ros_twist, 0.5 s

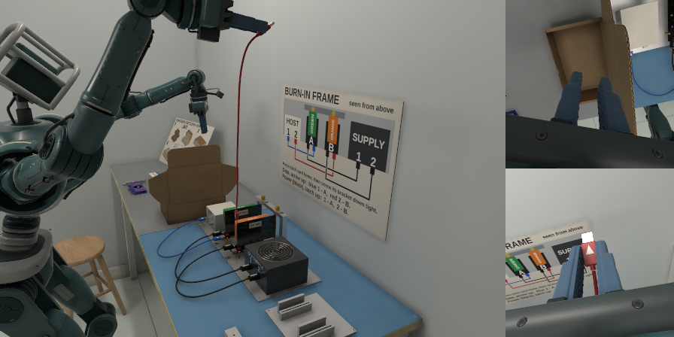R 551 -484 716, 98 2 -18, 2 -100 0, 15. L 599 241 367, 10 -5 -99, -34 -94 1, 19. Base. Camera 283 -1175 669, 33 89 -31, 94 -35 0

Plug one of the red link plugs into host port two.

right_twist: {linear: {x: 0.000, y: 0.000, z: 0.000}, angular: {x: 0.00, y: 0.00, z: 0.00}}
right_gripper: {position: 0.000}
left_twist: {linear: {x: 0.000, y: 0.000, z: 0.000}, angular: {x: 0.00, y: 0.00, z: 0.00}}
left_gripper: {position: 0.019}
cmd_vel: {linear: {x: -0.001, y: -0.001}, angular: {z: -0.001}}
